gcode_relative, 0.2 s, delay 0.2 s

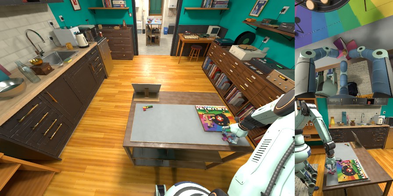R 366 -378 845, 0 0 -100, -76 -65 0, 25, tips 0 -21 133, 18 11 132, -18 10 132. Base. Camera 50 213 1563, 70 2 -72, 3 -100 0

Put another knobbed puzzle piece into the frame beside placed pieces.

G91 G1 X-0.8 Y-1.8 Z-13.0 A0.0 B0.0 C0.0 S15.4
M100 (thumb) 0.0 4.0 0.0
M100 (index) -1.9 -1.5 0.0
M100 (middle) 2.0 -1.0 0.1
